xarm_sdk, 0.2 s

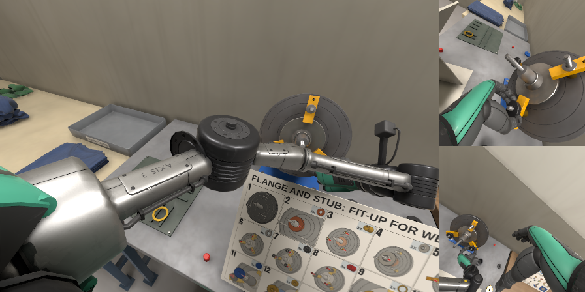R 473 -151 594, 0 0 -100, 100 0 0, 96, tips 15 -12 123, 21 106 124, 4 106 125, -13 107 122, -28 104 102. L 560 -70 179, 86 1 -50, 23 -90 37, 31, tips 17 -23 124, 24 -69 125, 6 -71 126, -10 -41 57, -22 -41 52. Base. Head 26 39. Camera 89 37 567, 68 33 -65, 43 -90 -1
right.set_servo_cartesian([473.5, -150.7, 593.9, -179.9, 0.0, 90.0])
right.set_gripper_position(850)
right.move_thumb(14.9, -12.0, 123.1)
right.move_index(21.1, 105.6, 124.2)
right.move_middle(3.9, 106.3, 125.3)
right.move_ring(-12.5, 106.7, 121.6)
right.move_little(-28.1, 104.4, 102.2)
left.set_servo_cartesian([560.3, -70.0, 179.4, 143.4, -51.1, 44.6])
left.set_gripper_position(277)
left.move_thumb(17.2, -23.3, 124.3)
left.move_index(23.7, -68.5, 124.9)
left.move_middle(5.6, -70.6, 125.5)
left.move_ring(-9.6, -41.2, 57.0)
left.move_little(-21.6, -40.9, 51.5)
base.move(0.0, 0.0, 0.0)
head.move(25.6, 39.2)

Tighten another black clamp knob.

right.set_servo_cartesian([473.5, -151.2, 593.9, -180.0, 0.0, 90.0])
left.set_servo_cartesian([559.7, -70.8, 178.2, 142.7, -50.9, 45.2])
left.set_gripper_position(153)
left.move_thumb(16.2, -29.3, 123.3)
left.move_index(23.7, -66.6, 124.9)
left.move_middle(5.5, -67.6, 124.5)
left.move_ring(-9.6, -41.6, 56.6)
left.move_little(-21.0, -40.4, 51.8)
